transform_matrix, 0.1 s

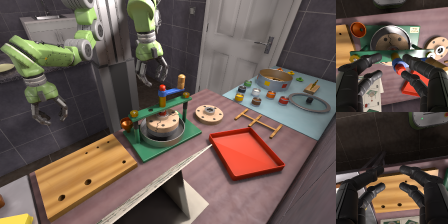R 374 -487 171, 0 0 -100, 12 99 0, 27, tips 18 -22 147, 18 22 146, -18 22 146, -18 -22 147. L 545 -130 289, 1 12 -99, 13 98 12, 36, tips 18 26 146, 18 -26 147, -18 -26 147, -18 27 147. Base. Camera 1055 -492 590, -61 53 -59, 65 76 1
right matrix: -0.993 0.119 0.000 0.374 0.119 0.993 0.001 -0.487 0.000 0.001 -1.000 0.171; gripper: 0.027; thumb: 0.018 -0.022 0.147; index: 0.018 0.022 0.146; middle: -0.018 0.022 0.146; ring: -0.018 -0.022 0.147
left matrix: -0.992 0.128 0.012 0.545 0.129 0.985 0.115 -0.130 0.003 0.116 -0.993 0.289; gripper: 0.036; thumb: 0.018 0.026 0.146; index: 0.018 -0.026 0.147; middle: -0.018 -0.026 0.147; ring: -0.018 0.027 0.147
base: 0.000 0.000 0.000

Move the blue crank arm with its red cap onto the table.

right matrix: -0.993 0.119 -0.001 0.374 0.119 0.993 0.002 -0.487 0.001 0.002 -1.000 0.171; gripper: 0.028; index: 0.018 0.021 0.147; middle: -0.018 0.021 0.147; ring: -0.018 -0.021 0.147
left matrix: -0.994 0.108 0.016 0.569 0.109 0.987 0.120 -0.114 -0.003 0.121 -0.993 0.282; gripper: 0.037; thumb: 0.018 0.026 0.147; index: 0.018 -0.027 0.147; middle: -0.018 -0.027 0.147
